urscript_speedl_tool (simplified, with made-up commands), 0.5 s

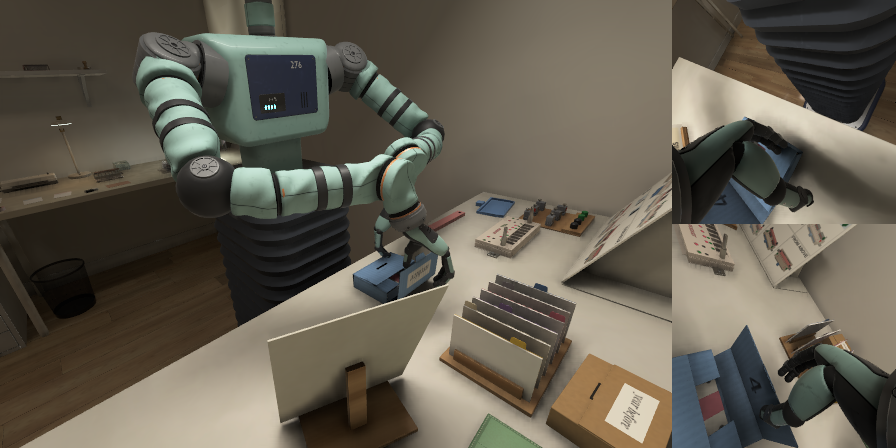R 148 347 515, -16 98 11, 91 19 -37, 43, tips 13 12 104, 18 66 105, 3 68 106. L 126 360 673, 41 90 18, 81 -45 39, 60, tips 13 -3 104, 17 -76 105, 3 -75 105. Base. Camera 422, -2 41 91, 100 6 0

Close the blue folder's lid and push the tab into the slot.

right: speedl(in_tool([-0.015, 0.089, 0.055, 0.05, -0.07, 0.03]), a=5)
right: rq_move(169)
right: set_thumb([0.000, 0.009, 0.000])
right: set_index([0.000, -0.011, 0.000])
right: set_middle([0.000, -0.015, 0.000])
left: speedl(in_tool([0.000, 0.000, 0.000, 0.00, 0.00, 0.00]), a=5)
left: rq_move(56)
left: set_thumb([0.000, 0.000, 0.000])
left: set_index([0.000, 0.000, 0.000])
left: set_middle([0.000, 0.000, 0.000])
set_base([0.000, 0.000, 0.000])
